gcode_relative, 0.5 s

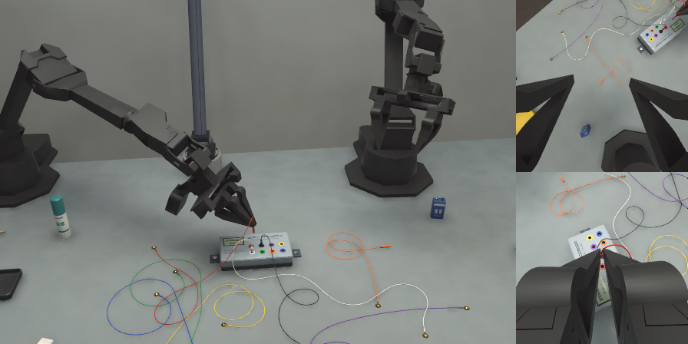R 368 120 87, 21 65 -73, 95 -30 1, 3. L 330 399 219, 40 -27 -88, -62 -78 -5, 66. Camera 1170 129 651, -87 1 -49, 2 100 -2

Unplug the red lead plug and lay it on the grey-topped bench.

T1 G91 G1 X15.9 Y-60.0 Z1.0 A-5.8 B2.4 C-2.3 S1.3
